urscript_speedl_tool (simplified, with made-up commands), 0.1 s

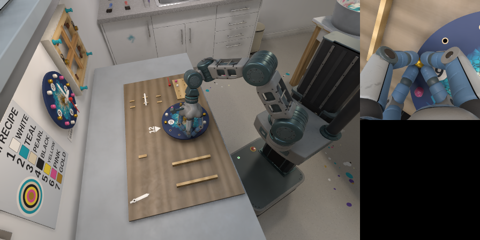R 0 771 549, -8 90 -42, 19 43 89, 12, tips 0 -16 158, 14 0 158, 0 15 158, -17 0 158. Base. Camera 839, -5 77 63, 100 6 0

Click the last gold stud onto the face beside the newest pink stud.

speedl(in_tool([0.000, 0.000, 0.000, 0.00, 0.00, 0.00]), a=5)
rq_move(209)
set_thumb([0.000, -0.024, 0.000])
set_index([0.027, 0.000, 0.001])
set_middle([0.000, 0.029, -0.002])
set_ring([-0.017, 0.000, 0.000])
set_base([0.000, 0.000, 0.00])
